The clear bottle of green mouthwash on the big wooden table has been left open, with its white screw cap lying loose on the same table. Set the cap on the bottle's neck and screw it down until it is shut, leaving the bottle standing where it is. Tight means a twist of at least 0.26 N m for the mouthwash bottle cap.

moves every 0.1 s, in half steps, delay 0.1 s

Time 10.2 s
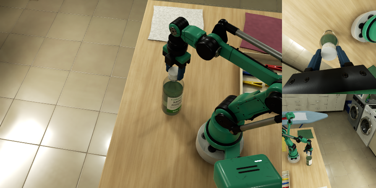C555 R525690403500600500561500421036

R497518501502604501500
R497518501502604501500
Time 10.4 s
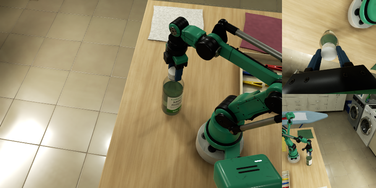C555 R525690403501600500517499402036

R499518502502604501500
R499518502502604501500
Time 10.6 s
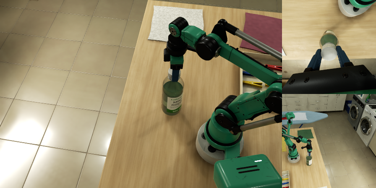C555 R525690403501600499480500402036

R499518502502606501500
R499518502502606501500
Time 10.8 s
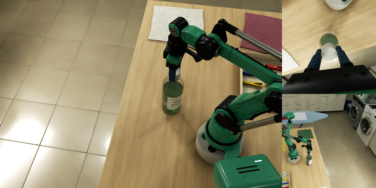C555 R525690403501600499454500411036

R499518502502606501500
R499518502502604501500
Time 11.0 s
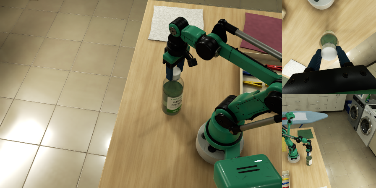C555 R525690403500600499418500443036

R499518502502604501500
R499518502503604499500
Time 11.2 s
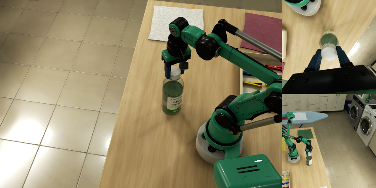C555 R525690403500600499405500469036

R499518502503604499500
R501518503502594501500
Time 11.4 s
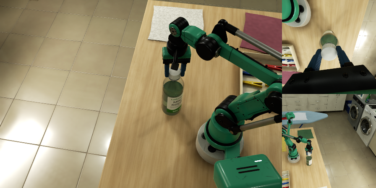C555 R525690403500600499400500505036

R501518503502576501500
R499518502503562499500
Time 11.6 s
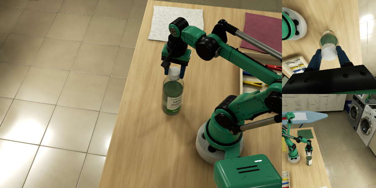C555 R525690403500600499408500539036

R499518502503550499500
R501518503502540501500
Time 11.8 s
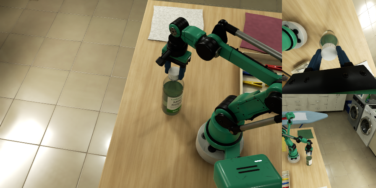C555 R525691403500600500419500559036

R502518501500534500500
R502518501501524498500
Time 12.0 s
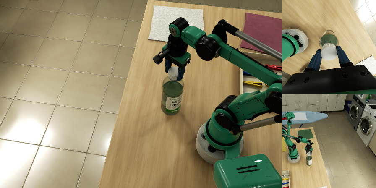C555 R524691403499600500429500570036

R503520499501516498500
R503518499498512499500
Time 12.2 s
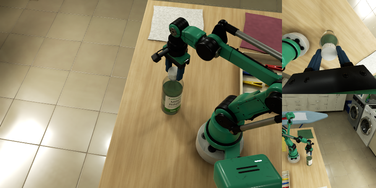C555 R524691404499600500435499576036

R503518499498510499500
R501520498498510499500
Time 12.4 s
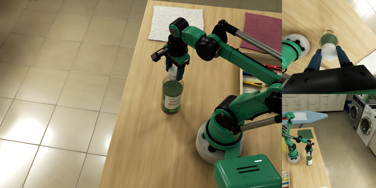C555 R524691404500600500439499579036

R501518498498512499500
R502518497498512499500
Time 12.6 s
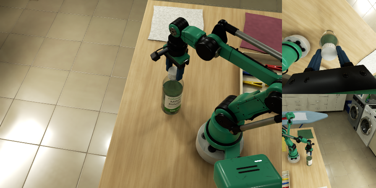C555 R524691404500600500441500581036

R502518497500510500500
R501520498498510499500
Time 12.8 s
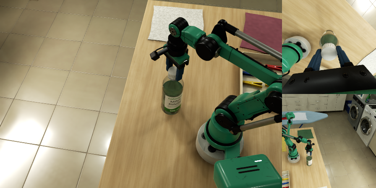C555 R524691404500600500444499583036

R501520498498512499500
R501518498500512500500
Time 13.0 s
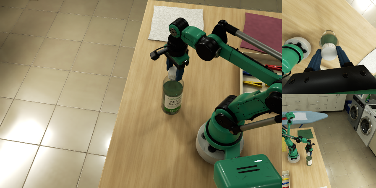C555 R525691404500600500446500584036

R501518498498512499500
R501518498498512499500
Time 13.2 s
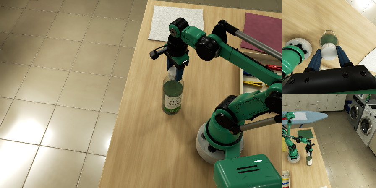C555 R525691404500600501450499586036

R501518498500512500500
R501518498500510500500
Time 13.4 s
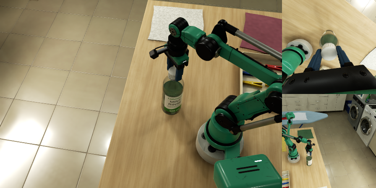C555 R525691404500600500453500588036

R500500500500500500500
hold
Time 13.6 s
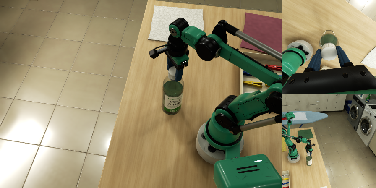C555 R525691404500600501455499590036

hold
hold
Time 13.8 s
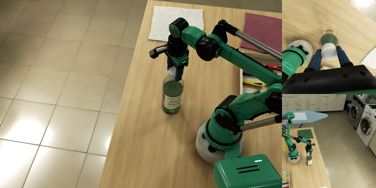C555 R525691404500600501454499589036

hold
R500500500500500500516
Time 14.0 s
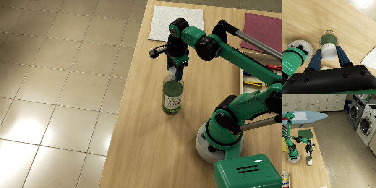C555 R525691404500600501454499589036

hold
hold
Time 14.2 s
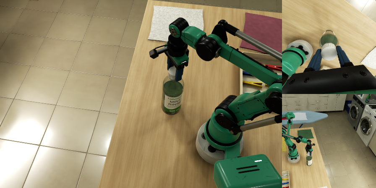C555 R525691404500600501454499589036

hold
R500500500500500500524
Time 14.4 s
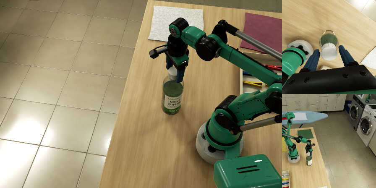C555 R525691404500600501454499589052

R500486500
R500466500
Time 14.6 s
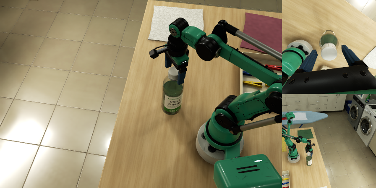C555 R525691404500600501454499589073

R500442500
R500422500
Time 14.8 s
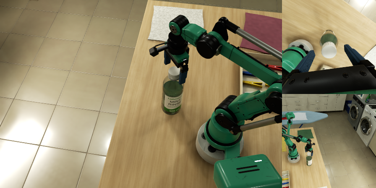C555 R525686404500600501454499589076

R501422498
R501440498
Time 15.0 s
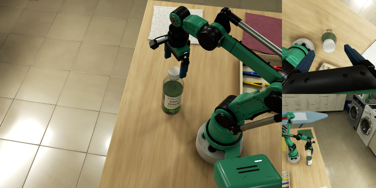C555 R525677404500600501454499589076

R500466500
hold
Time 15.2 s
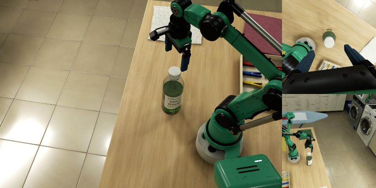C555 R525671403500600501454499589076

hold
hold
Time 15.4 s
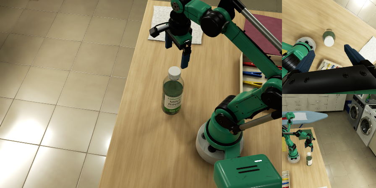C555 R525671404500600501454499589076

hold
hold
